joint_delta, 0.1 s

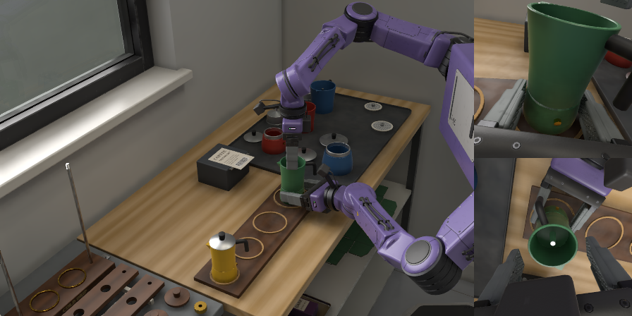R joints 108 31 69 93 -47 -93 -89, 521 -104 152, 0 0 -100, 7 100 0, 85. L joints 48 25 91 100 -40 44 75, 517 -102 41, 74 -62 -26, -65 -76 0, 68. Torso joints 696. Camera 592 1180 940, 5 -85 -52, -100 -3 -5

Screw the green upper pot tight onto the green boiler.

R495502506500496497456500 L500500500499500499501490
